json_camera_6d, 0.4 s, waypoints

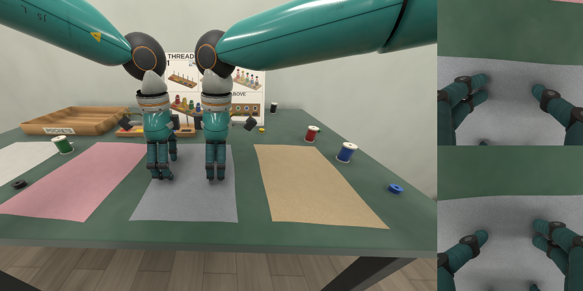R -6 49 370, -1 84 54, -2 54 -84, 55, tips 0 -36 145, 12 36 147, -12 36 147. L -126 49 374, 1 85 53, 1 -53 85, 55, tips 0 36 146, 12 -36 147, -12 -36 147. Base. Head 3 32. Camera 259, 0 -85 -53
{"right": {"position": [-0.006, 0.049, 0.370], "rotation": [1.000, 0.017, -0.010, -0.017, 0.536, -0.844], "gripper": 0.055, "thumb": [0.000, -0.036, 0.145], "index": [0.012, 0.036, 0.147], "middle": [-0.012, 0.036, 0.147]}, "left": {"position": [-0.126, 0.049, 0.374], "rotation": [-1.000, -0.001, 0.014, 0.012, -0.535, 0.845], "gripper": 0.055, "thumb": [0.000, 0.036, 0.146], "index": [0.012, -0.036, 0.147], "middle": [-0.012, -0.036, 0.147]}, "base": [0.000, 0.000, 0.000], "head": [0.054, 0.560]}

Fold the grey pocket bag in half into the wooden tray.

{"right": {"position": [-0.006, 0.051, 0.371], "rotation": [1.000, 0.017, -0.009, -0.017, 0.536, -0.844], "gripper": 0.055, "thumb": [0.000, -0.036, 0.145], "index": [0.012, 0.036, 0.147], "middle": [-0.012, 0.036, 0.147]}, "left": {"position": [-0.126, 0.051, 0.376], "rotation": [-1.000, -0.001, 0.014, 0.012, -0.535, 0.845], "gripper": 0.054, "thumb": [0.000, 0.036, 0.146], "index": [0.012, -0.035, 0.147], "middle": [-0.012, -0.035, 0.147]}, "base": [0.000, 0.000, 0.000], "head": [0.054, 0.560]}
